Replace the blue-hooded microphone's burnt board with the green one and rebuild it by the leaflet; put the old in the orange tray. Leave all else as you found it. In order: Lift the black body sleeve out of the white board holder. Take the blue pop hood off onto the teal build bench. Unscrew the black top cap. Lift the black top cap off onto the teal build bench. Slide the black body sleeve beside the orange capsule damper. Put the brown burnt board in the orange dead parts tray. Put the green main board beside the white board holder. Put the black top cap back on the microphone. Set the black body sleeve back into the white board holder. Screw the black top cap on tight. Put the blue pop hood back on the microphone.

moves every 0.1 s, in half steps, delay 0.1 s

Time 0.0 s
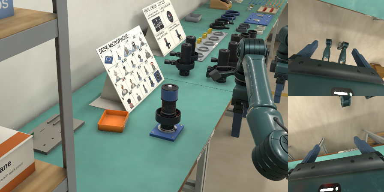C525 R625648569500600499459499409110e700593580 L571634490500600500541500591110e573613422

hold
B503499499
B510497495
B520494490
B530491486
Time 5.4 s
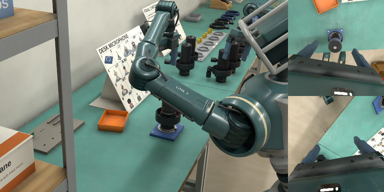C525 R603647657476596488417473451110e687603639 L522634593500600501566500575110e504613528

R500506506468532529500e542562503
R490506503466530529500
R480506498462528529500e527574510
R471504492458524529500e517576513
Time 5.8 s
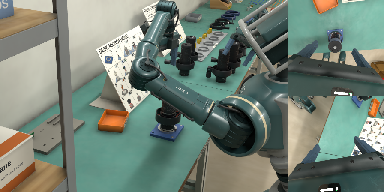C525 R603648659451584476418447481110e696616640 L522634593500600501566500575110e504613528

R463502487456520530500e505580518
R452498482454514526500e496580522
R442494473452510522500e479574532
R435494467449506518500e467574533
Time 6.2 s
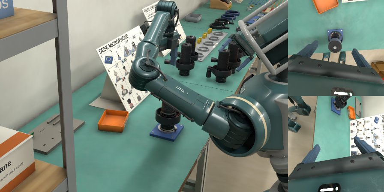C525 R595648656431561461430429513110e698633644 L522634593500600501566500575110e504613528

R430496459449500512500e455564534 Le500500500
R428502456448496504500e445554537
R424504448448492496500e435546537
R425510444451488490500e429534536
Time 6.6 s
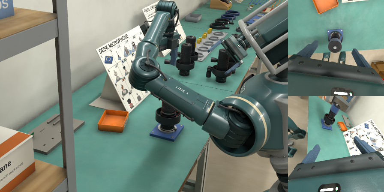C525 R579647647427534441436436543110e685649653 L522634593500600501566500575110e504612528

R431512441459486485500e428520532
R435510439464486483500e428512528
R441510437468486479500e430506524
R447510436474486476500e433498519
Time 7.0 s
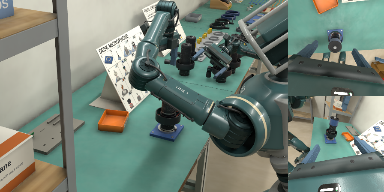C525 R566649636435522427426456552110e673652658 L522634593500600500566500575110e504612528

R451510436480486476500e433488517
R457510441484486477500e437480515
R464512447488488477500e443482511
R468512452492492479500e448484506
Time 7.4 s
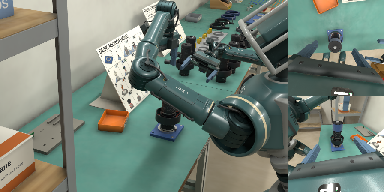C525 R554652621449520416414481548110e655649663 L522634593500600500566500575110e504613528

R475512458494494480500e456482504
R481512465497494482500e464480503
R486510473499496486500e474480502
R488508479499496490500e480484502
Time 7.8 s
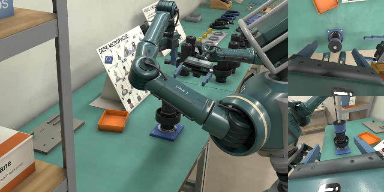C525 R550654613456523413410494544110e649646664 L522634593500600501566500575110e504612528

R493504487499498492500
R497502492
hold
R500502500
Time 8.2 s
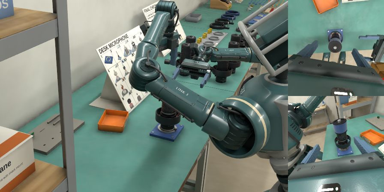C525 R548655610459525412409500542110e645644664 L522634593500600500566500575110e505613528

hold
hold
R488502497500500500460 L502502500500494500472e502490494
R473506490500500500460 L502502498500486500500e503484490
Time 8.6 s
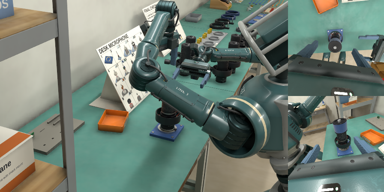C525 R548655610459525412409500542110e645644664 L522634593500600500566500575110e505613528

R458518481500498500460 L504502496500472500500e507474483
R452532474500500500465 L506506496500462500500e510464477
R457550467 L506506496500454500500e514458475
R471562466500500500500 L506506496500450500500e516458477
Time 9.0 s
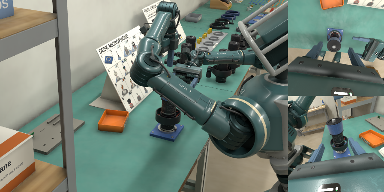C525 R539660606459525412409500542074e637646663 L523635592500600500547500588082e506608525

R484554475 L508506495500448500500e516462479
R493534485 L508508495500448500500e513474485
R497516492 L508508495500448500500
L508508495500448500500
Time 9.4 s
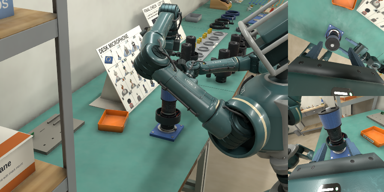C525 R536670601460525412409500542062e632651662 L525636591500600500510500599082e509600521

L508506495500448500500
R500500500 L507506493500448500500
L507508493500452500500
L509510493500456500500
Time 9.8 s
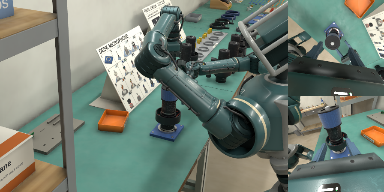C525 R535670601459525412409500542062e631651662 L526638590500600500472500596082e510598519

L511510493500460500500e507486489
L513512491500464500500
L511510491500472500500
L507506493500482500500
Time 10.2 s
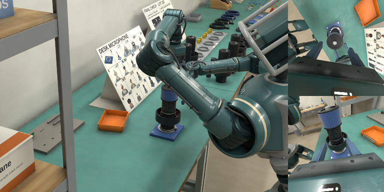C525 R535670601459525412409500542062e631651662 L529640589500600500446500584082e511596517

L504502498500490500500
hold
hold
R495502486 L500512500
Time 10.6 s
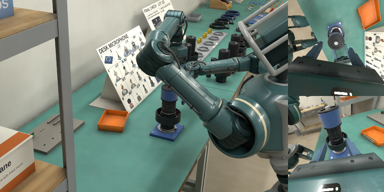C525 R535670601459525412409500542062e631651662 L529641588500600500441500581082e511596516

R488506471 L500526500
R480512453 L500540500
R478514446 L500546500
R480512451 L500548498
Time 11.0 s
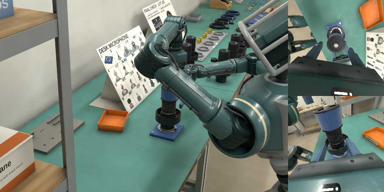C525 R532672592460525412409500542062e626653660 L530648588500600500441500581082e509598516

R485508465 L500548498
R488506475 L500540500
R490506481 L500532500e496506500
R495504488 L500518500
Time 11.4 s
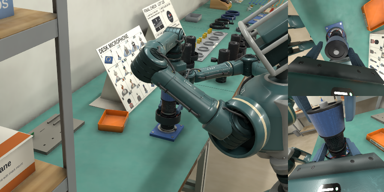C525 R529673586460525412409500542062e623653659 L529656588500600500441500581082e507601516

hold
hold
R500500500500500500460 L500498500500500500460
R500500500500500500460 L500498500500500500460
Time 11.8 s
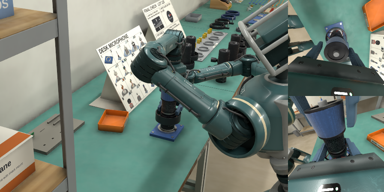C525 R529674586459525412409500542060e621654659 L529658588500600500441500581082e507601516

R500500500500500500460 L500500500500500500460
R500500500500500500490 L500500500500500500460
R500500500500500500490 L500500500500500498460
R500500500500500500490 L500500500500500498490
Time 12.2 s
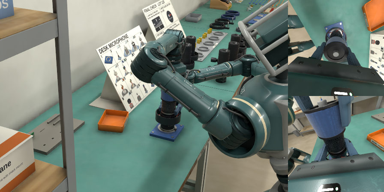C525 R529674586459525412409500542053e621654659 L529657588500600500441500581063e507601516

L500500500500500500490
L500500500500500500490
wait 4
L500496500
L500488500
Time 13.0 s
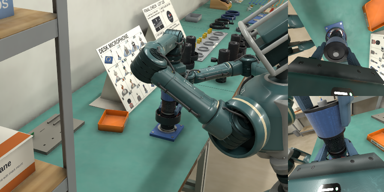C525 R529674586459525412409500542053e621654659 L529657588500600500441500581063e507601516

L500478500
L500466500
L500450500
L500440500
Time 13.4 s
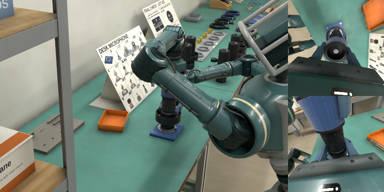C525 R529674586459525412409500542053e621654659 L529653588500600500441500581063e508600516

L500446500
L500462500
L500482500
hold
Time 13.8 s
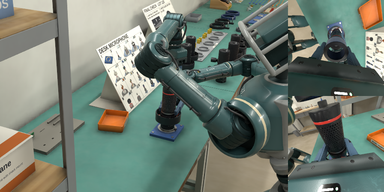C525 R529674586459525412409500542053e621654659 L529642588501600500441500581063e510597516

hold
L501502484
L503502464e495496464
L504504431e491498437
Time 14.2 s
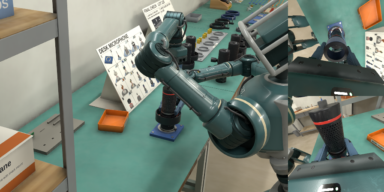C525 R529674586459525412409500542053e621654659 L529642587500600500441500581063e510597515

L507508407e487506415
L505514393
L506522395
L507544413498500500500
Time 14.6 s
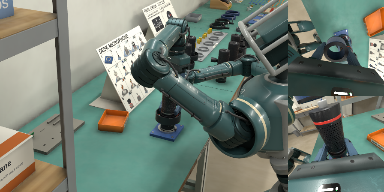C525 R529674586459525412409500542053e621654659 L530643569500600501441500581063e507598498

L507566435
L503590462e485536467
L501604482e483536487
L502610494e480536504
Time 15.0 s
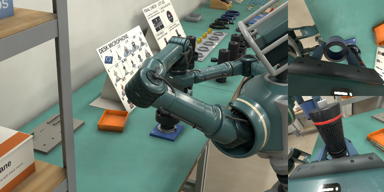C525 R529674586459525412409500542053e622654659 L531657555500600500441500581063e504606485

L502608500e479538512
L502602500e481536516
L500594500e483532517
L500570500
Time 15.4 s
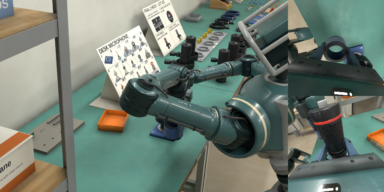C525 R529674586459525412409500542053e622654659 L531680554500600499441501581063e500614487

L502546500
L502530500
L500522500
L498512500
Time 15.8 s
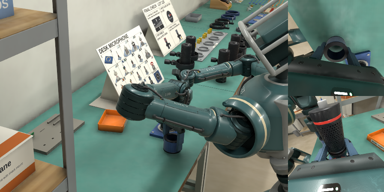C525 R529674586459525412409500542053e622654659 L532692554500600500441500581063e498618490

L500504498500500500515
hold
L500500500
hold
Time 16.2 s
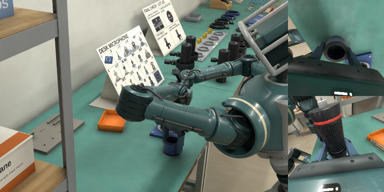C525 R529674586459525412409500542053e621654659 L532694554500600500441500581072e497619490

hold
hold
L500484500
L500462500
L498434500
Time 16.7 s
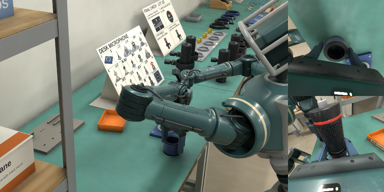C525 R529674586459525412409500542053e621654659 L532693554500600500441500581078e498619490

L498412500500502500488e518464478
L500410502500510500500e519462484
L500422504500518500500
L498438506500530500500
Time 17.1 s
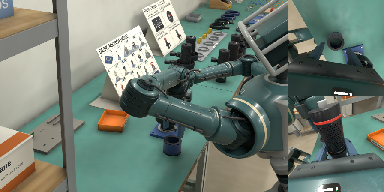C525 R529674586459525412409500542053e621654659 L531676554500600500443500582066e501612486

L499446508500542500500
L499440512498558500500
L499430514498572500500
L499420516500582498500e507480517
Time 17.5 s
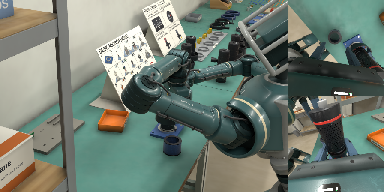C525 R529674586459525412409500542053e621654659 L531663556500600500471500596066e502609487

L498420520500586498500e506480524
L496436530500588500500e501486536
L497462542500590500500e496496550
L496484554500590500500e495504559
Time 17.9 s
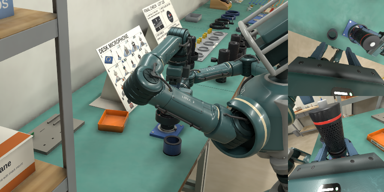C525 R529674586459525412409500542053e621654659 L531645562500600500540500592066e503606495

L495496563500592500500e493510567
L495502565500594500500e496512569
L495502565500594500500e497514566
L497500560500588500500e501514560
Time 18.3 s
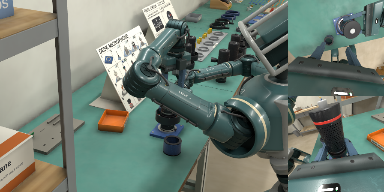C525 R529674586459525412409500542053e621654659 L530644573500600500585500553066e502607506

L496500554500578500500e502514554
L498502544502564500500e503510542
L497502534502550500500
L498500522502534500500
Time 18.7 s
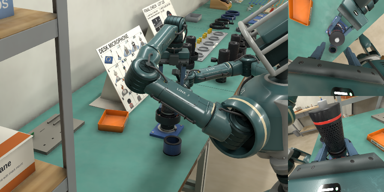C525 R529674586459525412409500542053e621654659 L530644585500600500600500498066e502610518

L499500514500520500500
L500500506500510500500
hold
hold
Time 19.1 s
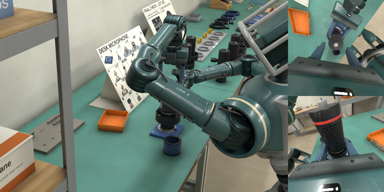C525 R529674586459525412409500542053e621654659 L529644588500600500598500480066e503611521

hold
hold
L498510500
L498520500
L500528498
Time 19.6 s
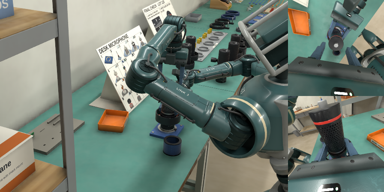C525 R529674586459525412409500542053e621654659 L529646588500600500598500480066e503611521

L500528498
L500526500
L500520500
L500512500
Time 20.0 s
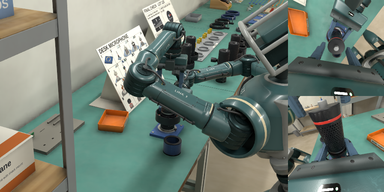C525 R529674586459525412409500542053e621654659 L529652588500600500598500480066e501614521

hold
hold
L500498500500500500460
L500498500500500500460
L500500500500500500460
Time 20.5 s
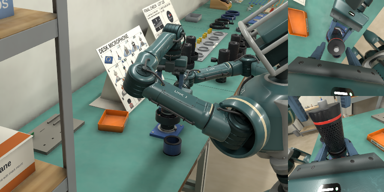C525 R529674586459525412409500542053e621654659 L529652588500600500598500480065e501615520

L500500500500500500460
L500500500500500500490
L500500500500500500490
L500500500500492500490
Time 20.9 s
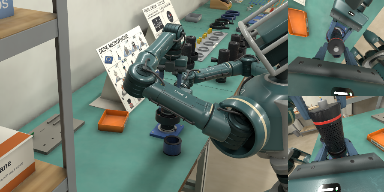C525 R529674586459525412409500542053e621654659 L529652588500600500598500480052e501615521

L500500500500454500500
L500500500500412502500e507478493
L500500500500392502500
L498500500500388502500e509474491
